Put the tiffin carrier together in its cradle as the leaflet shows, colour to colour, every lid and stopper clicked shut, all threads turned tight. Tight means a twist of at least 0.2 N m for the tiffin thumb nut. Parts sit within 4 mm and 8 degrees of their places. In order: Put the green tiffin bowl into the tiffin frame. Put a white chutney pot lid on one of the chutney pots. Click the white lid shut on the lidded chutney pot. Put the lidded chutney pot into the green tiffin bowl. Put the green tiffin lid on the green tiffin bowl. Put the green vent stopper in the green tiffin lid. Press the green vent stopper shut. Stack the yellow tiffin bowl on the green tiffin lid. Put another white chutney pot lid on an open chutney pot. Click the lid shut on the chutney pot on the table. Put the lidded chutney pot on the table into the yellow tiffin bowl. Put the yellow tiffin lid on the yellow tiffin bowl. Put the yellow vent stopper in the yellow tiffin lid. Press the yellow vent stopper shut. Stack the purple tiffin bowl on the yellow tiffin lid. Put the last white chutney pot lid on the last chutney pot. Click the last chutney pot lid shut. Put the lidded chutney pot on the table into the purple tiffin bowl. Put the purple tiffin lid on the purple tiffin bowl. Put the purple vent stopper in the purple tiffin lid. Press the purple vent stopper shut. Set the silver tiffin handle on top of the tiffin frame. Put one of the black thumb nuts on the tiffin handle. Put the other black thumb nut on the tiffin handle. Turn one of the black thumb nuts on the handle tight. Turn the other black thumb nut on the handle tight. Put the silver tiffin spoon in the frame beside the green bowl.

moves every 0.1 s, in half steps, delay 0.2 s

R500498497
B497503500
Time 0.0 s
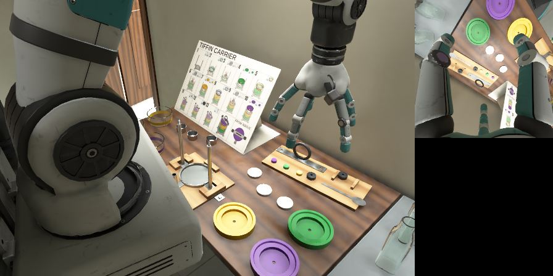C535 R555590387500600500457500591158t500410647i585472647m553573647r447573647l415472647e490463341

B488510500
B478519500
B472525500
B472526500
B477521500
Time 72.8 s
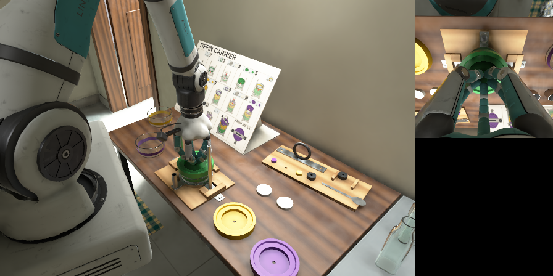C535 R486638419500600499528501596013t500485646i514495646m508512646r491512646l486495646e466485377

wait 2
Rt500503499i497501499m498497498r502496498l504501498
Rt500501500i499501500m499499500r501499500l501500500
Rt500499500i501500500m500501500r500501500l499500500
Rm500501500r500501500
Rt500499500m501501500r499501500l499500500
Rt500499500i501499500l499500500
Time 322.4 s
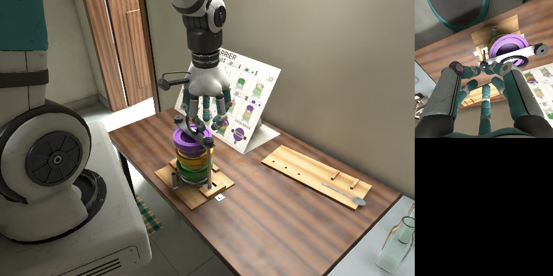C535 R497594405500600500560500580031t500476646i521490646m516517646r490520646l478495646e451466341

Rt500499500i501501500r498500500
hold
R500500497500498500500t500501500i500501500r500499500l500499500
R491498508500476500500t500504500i496502500m497498500r502496500l504501500
R482498522500446500500t500508500i493503500m495495500r504493500l507502500
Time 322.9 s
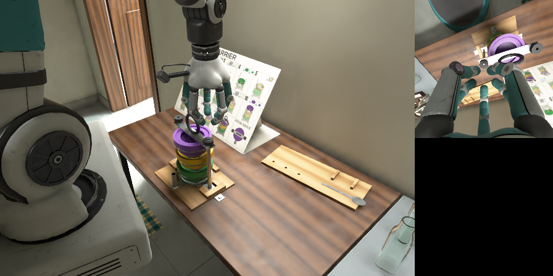C535 R497592405500600500559500581032t500476646i523492646m515519646r486520646l477493646e451466340

R476498529500420500500t500510500i490503500m493492500r506491500l510503500
R476500529500406500500t500510500i490503500m493491500r506491500l511503500
R477498528500400500500t500502499i496501498m498497498r503497498l504501498
R477498525500398500500t500501500i499500500m500499500r501499500l501500500
R478498524502398501500t500502500i498501500m499499500r501498500l502501500
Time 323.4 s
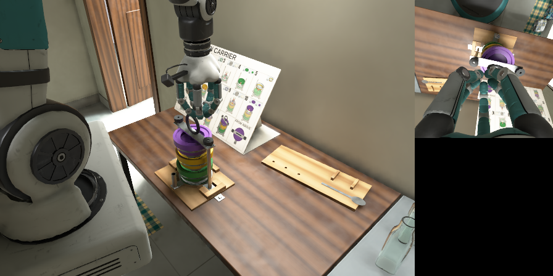C535 R491592413500600500490500600010t500487646i513496647m508511646r492510647l487496647e451466344

R481498523502398501500t500501500i499501500m500499500r501499500l501500500
R482498522500398500500t500504498i493502497m496495497r504494497l507502497
R481498520500400500500t500502500i498501500m499499500r501498500l502501500
R481498520500400500500t500501500i499500499r501499499l501501499
R482498522500398500500t500502499i496501498m498498499r502497498l504501498
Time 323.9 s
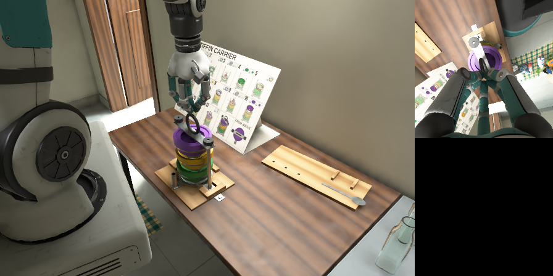C535 R486592420500600500413500549007t500488646i511497646m507510645r494509646l489496646e451467347

R481500523502398501500t500501500i498500500m499499500r501499500l502501500
R480498525502398501500t500501499i498500499m499498499r501498499l502501499
R478498526500398500500t500503499i496501498m498497498r502496498l504501498
R476498527500400500500t500501500i499500500m500499500r500499500l501500500
R474498528502408501500i499500499m499499499r501499499l502501499
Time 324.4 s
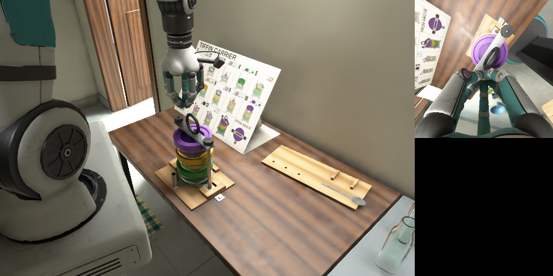C535 R480592427500600499410500457007t500488646i511497646m508510646r494509646l489496646e450468352

R477498528502422501500t500503499i495501498m497496498r503496498l505502498
R485498519500450500500t500504498i494502497l506502497
R493498505501480498500
Rt500501500i499500500m499499500r499500500l501500500
hold
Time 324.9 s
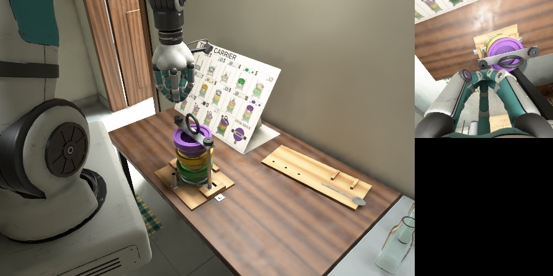C535 R476592433500600499448500415006t500489647i510497646m507510646r494508646l490496647e450469355

hold
Ri499500500r501499500
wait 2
R500516500
R499536502
R499552502
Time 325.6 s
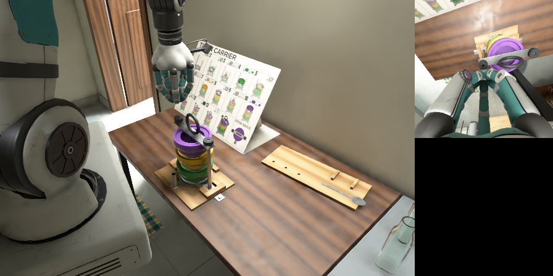C535 R476594433500600500448500415008t500488647i511497647m507510647r493509647l488496647e450470356

R498556499
R500544497
R500528497
R500512497
hold
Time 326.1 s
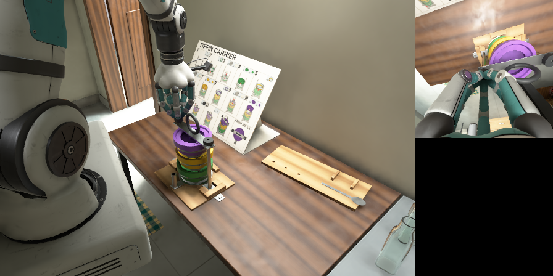C535 R476606434500600500448500415008t500488647i511497647m508510647r494509647l489496647e452473363

Ri498500499
Rr500499499l502501499
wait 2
R501506496499544502500l503501498
R501506496499588502500i497500498m498497499
R500506497500606500500
R498506496500606500500i499501500l502500500
